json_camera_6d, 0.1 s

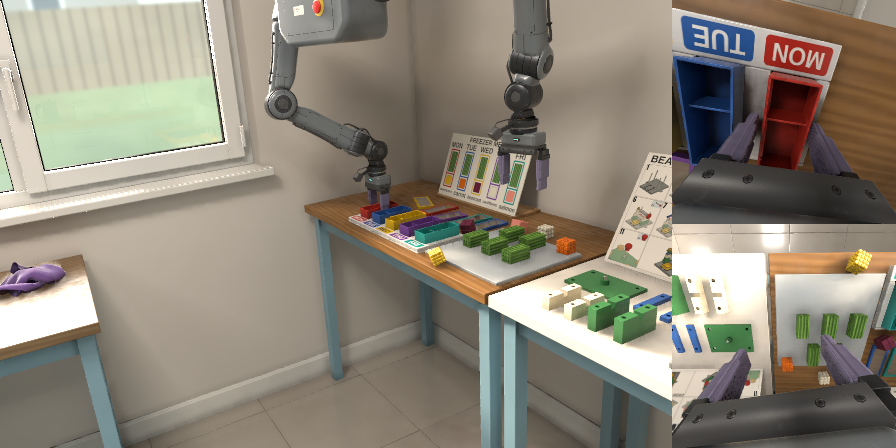R 457 -104 1377, 9 95 30, -60 -19 77, 94. L 154 -56 1999, 9 95 30, -46 -23 86, 66. Base. Camera 1400, -9 -95 -30
{"right": {"position": [0.457, -0.104, 1.377], "rotation": [-0.791, 0.253, -0.557, -0.605, -0.187, 0.774], "gripper": 0.094}, "left": {"position": [0.154, -0.056, 1.999], "rotation": [-0.885, 0.217, -0.411, -0.455, -0.230, 0.860], "gripper": 0.066}, "base": [0.000, 0.000, 0.000]}

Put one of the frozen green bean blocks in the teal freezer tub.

{"right": {"position": [0.457, -0.104, 1.377], "rotation": [-0.791, 0.253, -0.557, -0.605, -0.187, 0.774], "gripper": 0.094}, "left": {"position": [0.153, -0.061, 1.998], "rotation": [-0.885, 0.217, -0.411, -0.455, -0.230, 0.860], "gripper": 0.066}, "base": [0.000, 0.000, 0.000]}
